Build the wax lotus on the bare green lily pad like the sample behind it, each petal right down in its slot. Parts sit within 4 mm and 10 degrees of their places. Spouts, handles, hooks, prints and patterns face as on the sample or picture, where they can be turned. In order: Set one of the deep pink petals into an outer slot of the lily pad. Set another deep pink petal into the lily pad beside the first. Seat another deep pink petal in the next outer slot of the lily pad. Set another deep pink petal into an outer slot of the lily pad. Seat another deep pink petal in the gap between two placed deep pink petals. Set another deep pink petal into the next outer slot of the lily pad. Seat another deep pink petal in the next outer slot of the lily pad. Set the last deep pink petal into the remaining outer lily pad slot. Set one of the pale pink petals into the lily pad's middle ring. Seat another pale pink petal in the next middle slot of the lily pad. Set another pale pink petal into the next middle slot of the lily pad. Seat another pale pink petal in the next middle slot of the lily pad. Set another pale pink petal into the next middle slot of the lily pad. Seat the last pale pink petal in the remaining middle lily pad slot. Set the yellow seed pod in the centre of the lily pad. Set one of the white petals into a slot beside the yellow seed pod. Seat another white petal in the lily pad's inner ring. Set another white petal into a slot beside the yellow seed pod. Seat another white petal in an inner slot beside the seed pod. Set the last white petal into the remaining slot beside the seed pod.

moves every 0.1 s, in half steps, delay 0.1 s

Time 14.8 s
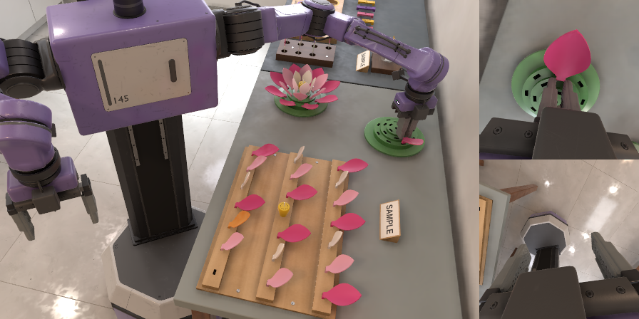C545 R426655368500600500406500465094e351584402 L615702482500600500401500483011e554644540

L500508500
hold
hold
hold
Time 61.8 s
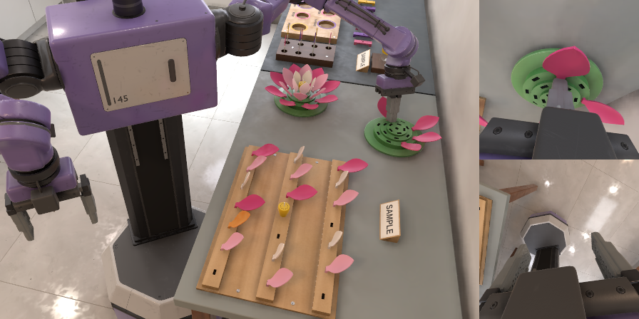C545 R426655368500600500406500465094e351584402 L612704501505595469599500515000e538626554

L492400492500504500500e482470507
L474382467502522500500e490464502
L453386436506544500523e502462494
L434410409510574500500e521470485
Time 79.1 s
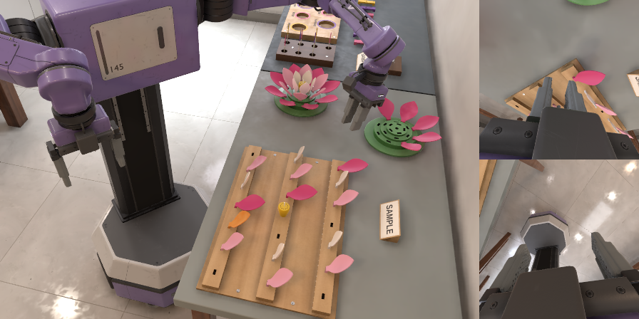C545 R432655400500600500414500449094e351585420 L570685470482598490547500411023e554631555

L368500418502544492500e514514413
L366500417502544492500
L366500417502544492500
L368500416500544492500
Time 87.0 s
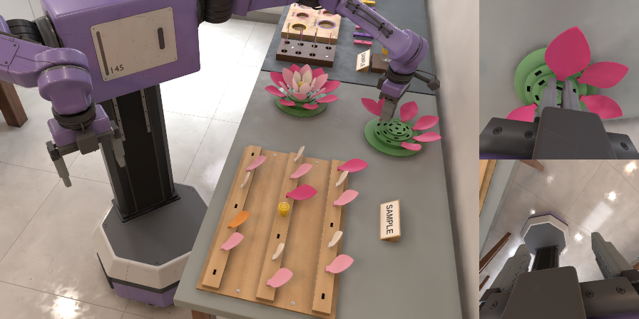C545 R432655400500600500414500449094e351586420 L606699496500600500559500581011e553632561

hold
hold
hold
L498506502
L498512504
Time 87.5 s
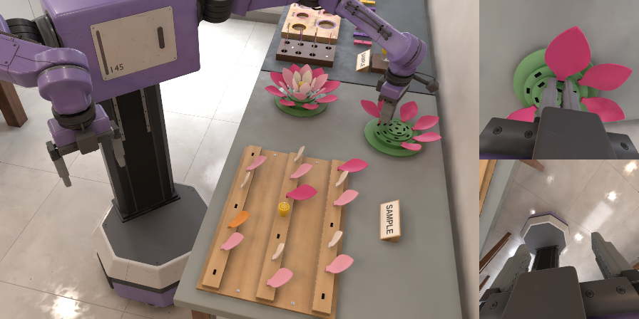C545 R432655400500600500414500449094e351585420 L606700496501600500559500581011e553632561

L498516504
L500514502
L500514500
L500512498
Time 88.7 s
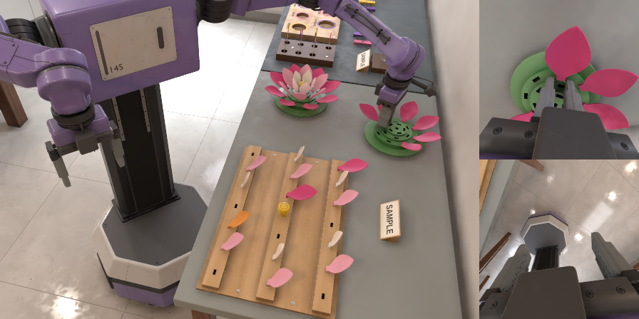C545 R431655400500600500414500449094e351585420 L605703497500600500559500581017e553633560

L502490500489500483500
L502482502479498469500
L498478502470500458500
L494482502472500463483e459462568
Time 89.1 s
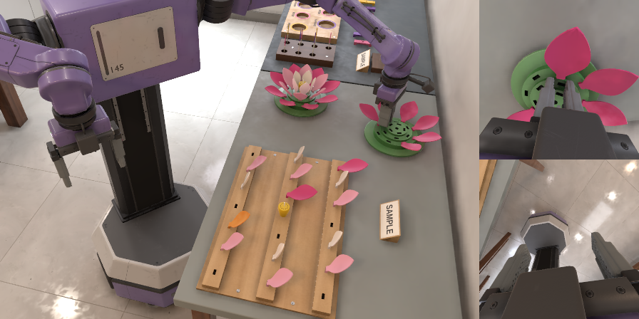C545 R432655400500600500414500449094e351585420 L606702497508599494558500581017e551631565

L494488500481502477500
hold
L502500498498500498500
L502506500
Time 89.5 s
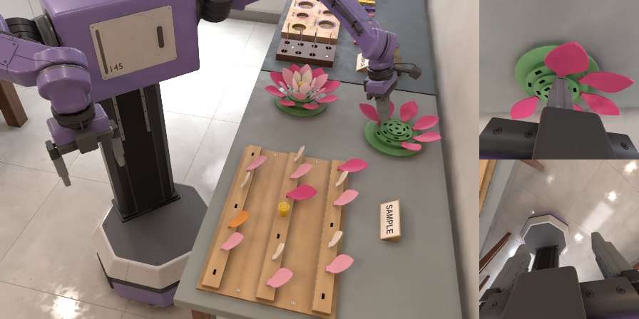C545 R431655400500600500414500449094e351585420 L605700497525595482559500581000e546626574

L500512502
L500520502
L502524500
L502524500
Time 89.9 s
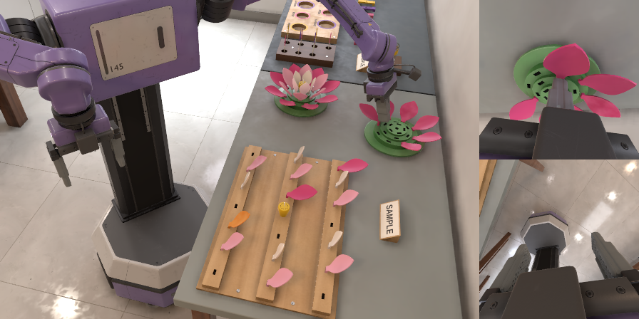C545 R431655400500600500414500449094e351585420 L605701497525595481558500581000e546626574

L502522500
L502518502
hold
L500510502
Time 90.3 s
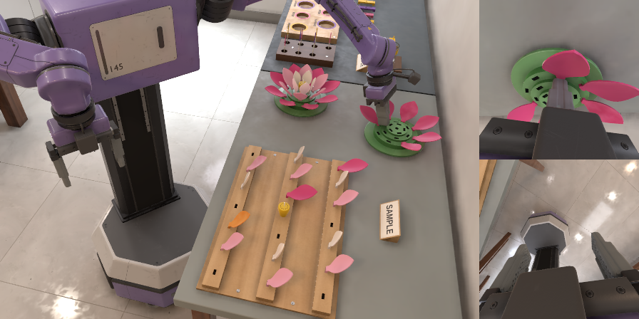C545 R431655400500600500414500449094e351585420 L606704497525595481558500581000e546627573

hold
hold
L500496502
L500478502
L500444500
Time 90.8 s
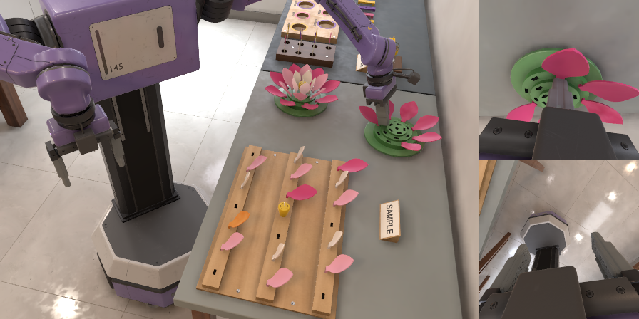C545 R431655400500600500414500449094e351585420 L606704497526595481558500581000e546627573

L494414496500496500500
L473406479502480502500
L450420458502460504523
L431446441504430506500
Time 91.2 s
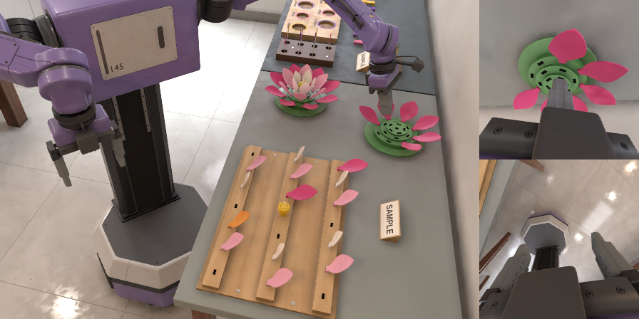C545 R432655400500600500414500449094e351585420 L604692496526595482556500583000e545625575

L423470434502406506500
L419486434502388508500
L421496438502382508500
L421498438500382508500
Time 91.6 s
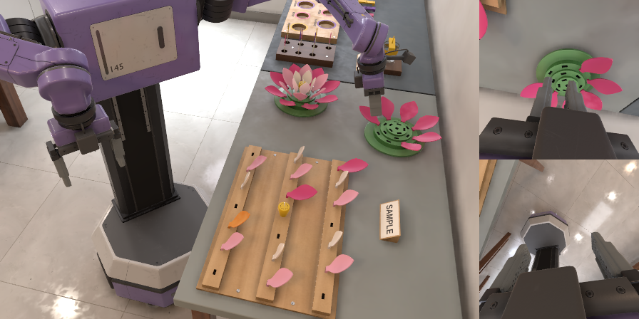C545 R432655400500600500414500449094e351585420 L592685486527596497509501600023e550628567

L423500440498382508500e531532405
L421500438496382508500e524528409
L421502438496380508500e518522417
L421500436494380506500e514508421
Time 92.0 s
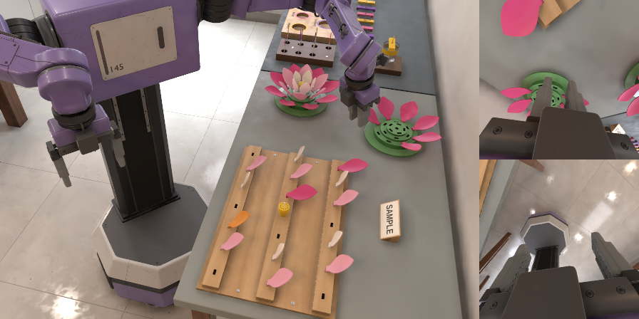C545 R432655400500600500414500449094e351585420 L578685475518597512442500582023e555634552

L421500436494380504500e509502428
L421500434492380504500e505500438
L419500434492380502500
L421500432490380502500
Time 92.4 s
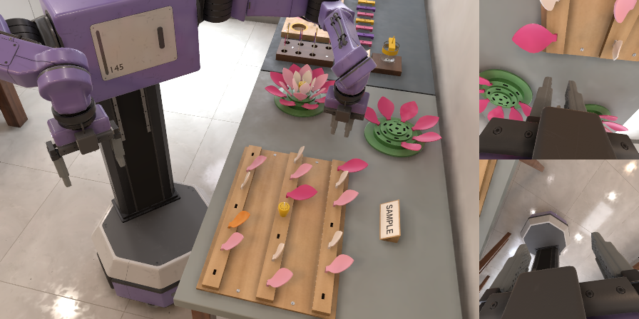C545 R432655400500600500414500449094e351585420 L564685464505598517403501524023e557635538

L421500432492382500500
L423500430492382498500e500492458
L423500430492382496500e498494456
L421502426492382494500e495498448
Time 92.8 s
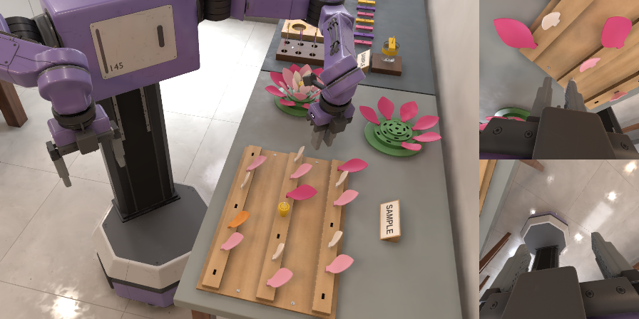C545 R432655400500600500414500449094e351585420 L550685452494599512411500454023e557633530

L420502424494386494500e493492444
L418510424494406496500e489494435
L423520428496430498500e485498431
L443526445498460498500e487506447
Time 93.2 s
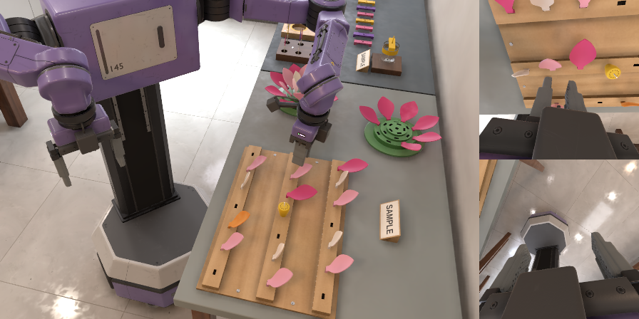C545 R432655400500600500414500449094e351585420 L536686439493600504460501409023e556632520

L464530466
L485522487498494500500
hold
hold
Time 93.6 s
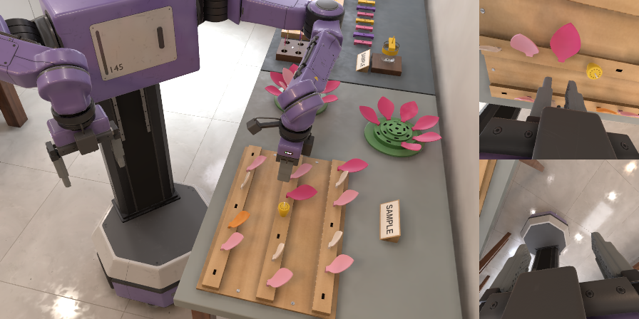C545 R431655400500600500414500449094e351585420 L528690432494600502476501403023e554633512

hold
hold
L500516500
L500534500
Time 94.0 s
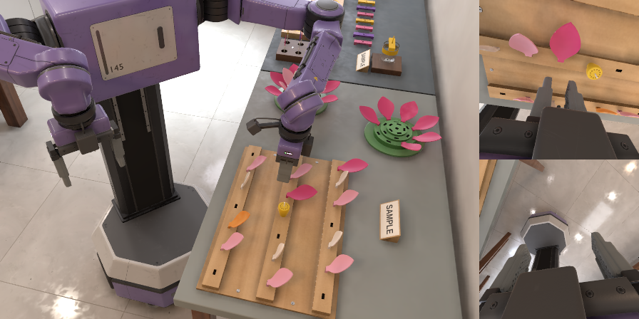C545 R432655400500600500414500449094e351585420 L528690432494600501477500403023e554633512

L500554500
L500564500e496530498
L500562500e496530498
L500556500e496526498
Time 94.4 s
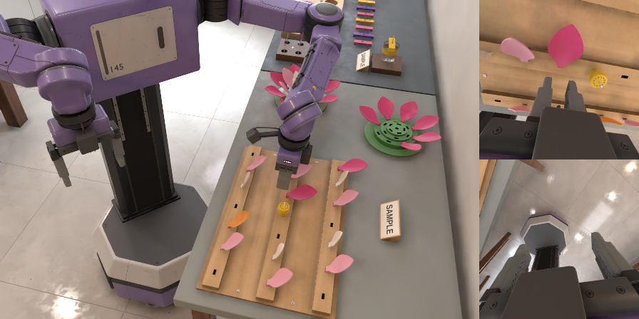C545 R432655400500600500414500449094e351585420 L528698432494600501477500403023e554636512

L500540500e496520496
L500526500
hold
hold
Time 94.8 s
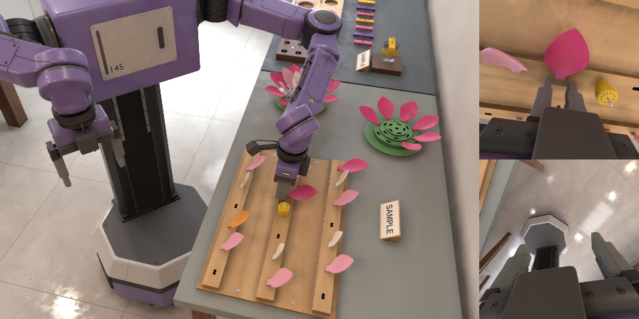C545 R432655400500600500414500449094e351585420 L528706432494600501477500403023e553640511

hold
L500500502500500500484
hold
L500500500
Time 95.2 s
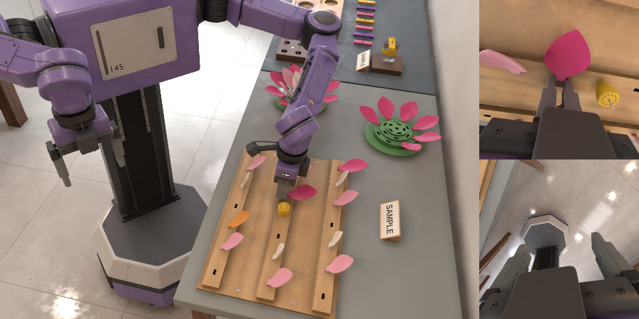C545 R432655400500600500414500449094e351585420 L528707432494600501477500403011e553640512

hold
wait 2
L500490500500500500504
L500478500
L500454500
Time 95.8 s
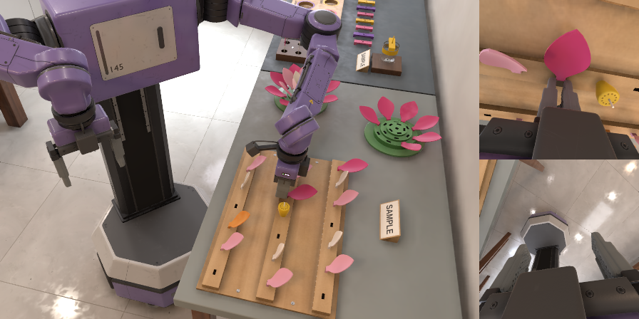C545 R432655400500600500414500449094e351585420 L528706432493600501477500403011e553640512

L500432500
L500408500e504464500
L502398506e506462508
L515406527
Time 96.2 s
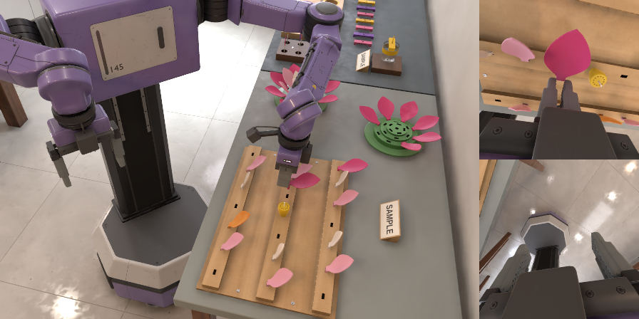C545 R432655400500600500414500449094e351585420 L528694432494600501477499403011e554635512

L531424556
L554452589
L570472616e518488621
L586490628502506500500e509500635
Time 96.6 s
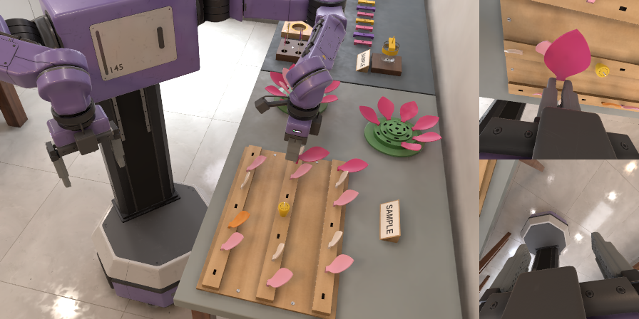C545 R431655400500600500414500449094e351585420 L534681442494600501477499403011e556629521

L592496629502518500500e500504634
L594500617502548498500e490502616
L593502603502578498500e485502595
L584502582500602496500e487502571
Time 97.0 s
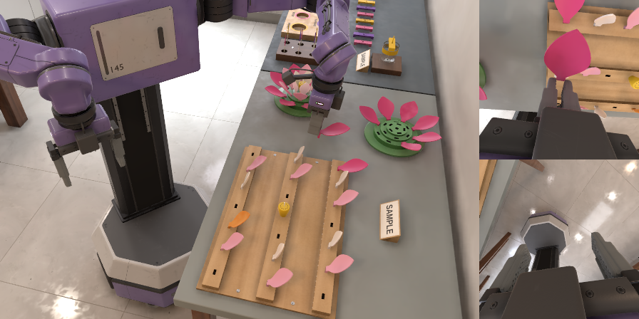C545 R432655400500600500414500449094e351585420 L550680463494600501461499408011e557629544

L577504566500612496500e487502553
L570502551498616496500e488500539
L568502545498616498500e490500534
L570500539498616498500
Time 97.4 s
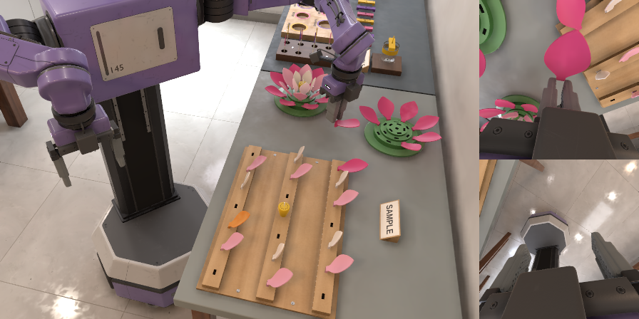C545 R432655400500600500414500449094e351586420 L563680474498600503412500452011e555629555

L572500538498618498500
L572500534498618498500
L571500531498618500500
L573502530498616500500
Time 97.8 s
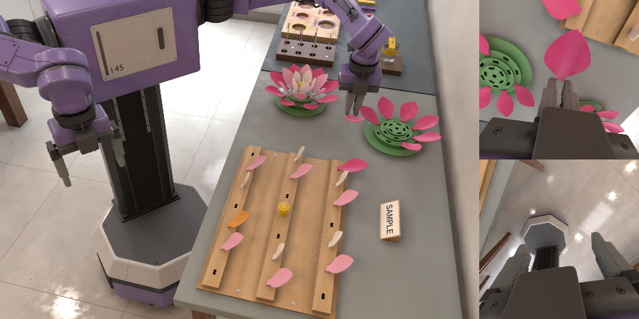C545 R432655400500600500414500449094e351586420 L576680481500600503402500520011e553629559

L575504528498616500500
L577508526498616500500
L581514526498614500500
L589530526498604502500
